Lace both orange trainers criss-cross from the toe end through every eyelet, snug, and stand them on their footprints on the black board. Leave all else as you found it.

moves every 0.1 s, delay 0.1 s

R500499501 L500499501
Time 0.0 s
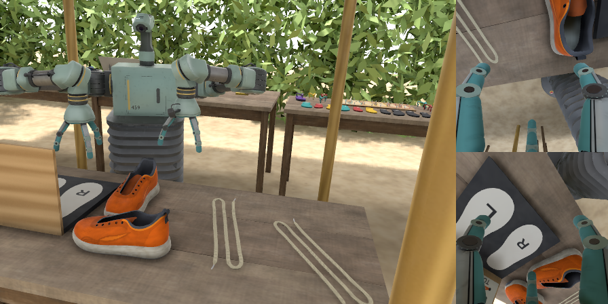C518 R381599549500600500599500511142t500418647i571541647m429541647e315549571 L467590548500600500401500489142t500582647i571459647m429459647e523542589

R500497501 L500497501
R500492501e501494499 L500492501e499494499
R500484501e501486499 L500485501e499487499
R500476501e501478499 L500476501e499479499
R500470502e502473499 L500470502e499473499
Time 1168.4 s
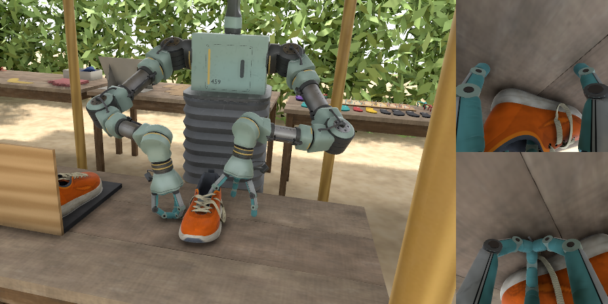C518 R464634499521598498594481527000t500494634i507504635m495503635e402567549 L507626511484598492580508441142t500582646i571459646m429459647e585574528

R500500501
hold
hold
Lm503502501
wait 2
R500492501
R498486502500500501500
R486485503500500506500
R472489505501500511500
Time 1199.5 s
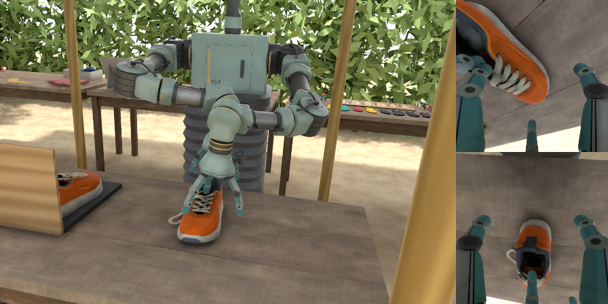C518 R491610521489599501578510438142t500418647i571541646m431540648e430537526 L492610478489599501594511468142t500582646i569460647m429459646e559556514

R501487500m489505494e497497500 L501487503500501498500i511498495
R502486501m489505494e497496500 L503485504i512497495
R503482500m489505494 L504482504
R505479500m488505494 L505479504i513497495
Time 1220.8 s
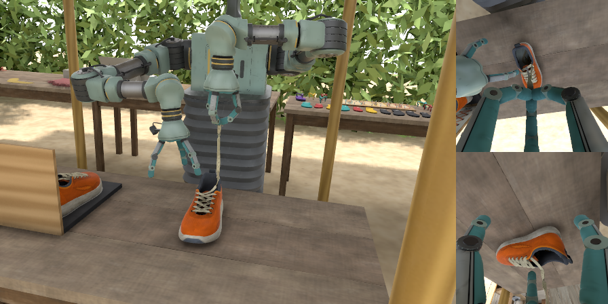C518 R463602516513599489592492538142t500418647i571541646m430540647e391546548 L494563504500600500599500511000t500506634i506496634m494495635e564502511

R479504500 L487541522
R482505500 L494545512
R485505500 L499548505
R488504500 L501550502
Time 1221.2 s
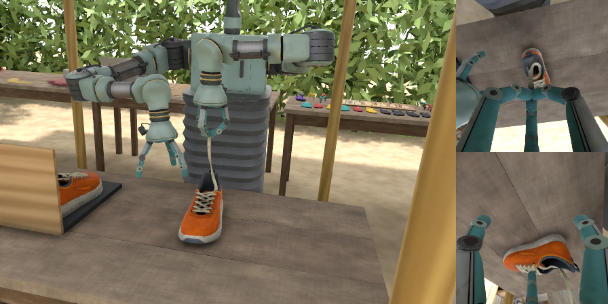C518 R455603516512599490593492537142t500418647i571541646m429541647e386547553 L488575512500600500599500512000t500506634i506496634m494495635e558510509

R491503501 L501549501
R493502501 L501548500
R496501501 L501545496
L501540494
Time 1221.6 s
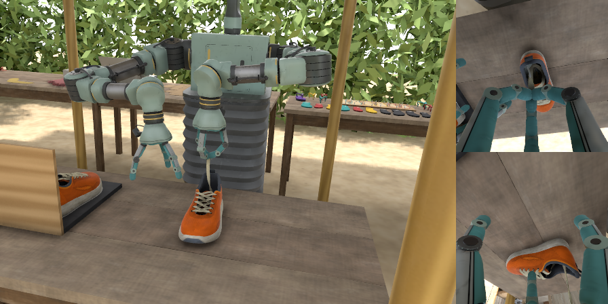C518 R451605516512599490593493537142t500418647i571541646m429541647e383548556 L488593512500600500599500512000t500506634i506496634m494495635e557523508

R500499501 L501527495t500495494i494504493m507505492
Lt500503497i502500497m499501496
Lt500509498i507496499m493497498
Lt500509499i508496500m493496499
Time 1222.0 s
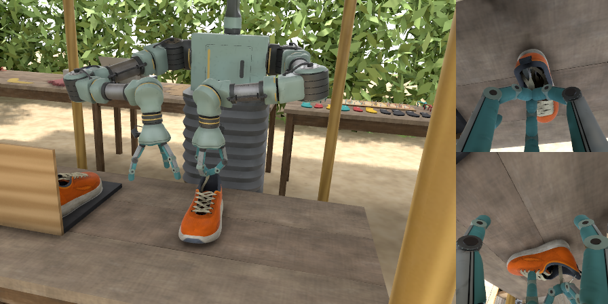C518 R450605516512599490593493537142t500418647i571541646m429541647e383548557 L488604510500600500599500512000t500507633i506496633m493496633e557532508

hold
hold
Li501499500
hold
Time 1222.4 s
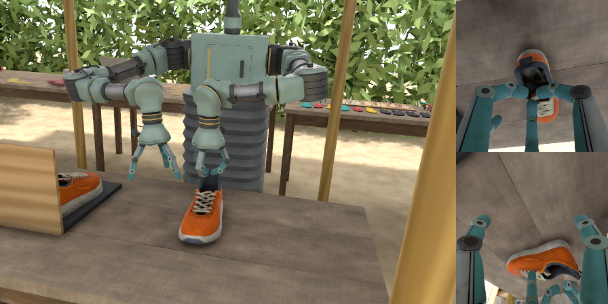C518 R450605516512599490593493537142t500418647i571541646m429541647e383548557 L488604510500600500599500512016t500516632i514492632m486492632e557532508

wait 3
L501496501e500502500
L501479501e500489499
L501464501e500478499
L501465501
